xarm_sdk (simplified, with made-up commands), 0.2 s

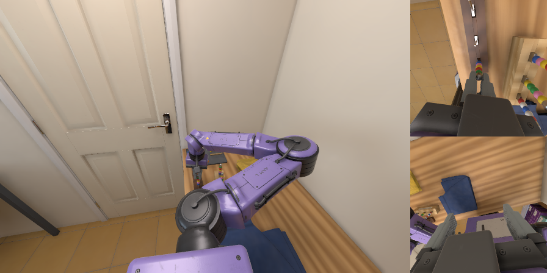R 355 46 496, 0 0 -100, 0 -100 0, 94. L 72 545 112, 0 0 -100, 98 -22 0, 12. Base. Head 84 33. Camera 59 88 635, 9 83 -55, 99 -10 0
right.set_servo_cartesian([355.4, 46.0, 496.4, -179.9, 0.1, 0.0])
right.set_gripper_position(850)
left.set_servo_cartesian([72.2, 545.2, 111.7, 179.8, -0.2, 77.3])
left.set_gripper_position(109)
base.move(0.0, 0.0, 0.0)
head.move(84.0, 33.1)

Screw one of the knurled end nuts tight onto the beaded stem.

right.set_servo_cartesian([355.3, 46.6, 496.4, -180.0, 0.1, 0.0])
left.set_servo_cartesian([70.4, 546.4, 110.6, 179.8, -0.2, 47.8])
left.set_gripper_position(67)
